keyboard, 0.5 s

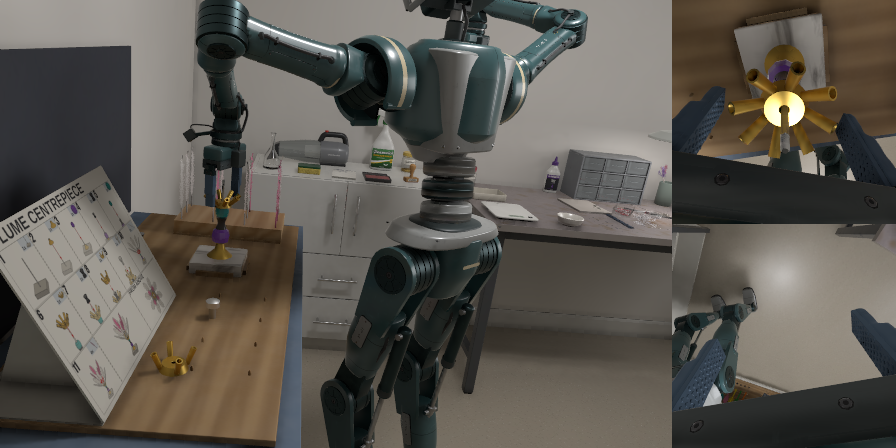R 416 46 1849, 0 100 0, 74 0 67, 110. L -223 362 1285, 0 100 0, 36 0 93, 97. Base. Camera 548, 3 30 95, 99 -11 0

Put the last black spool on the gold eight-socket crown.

L> d1 r15 s1 z3
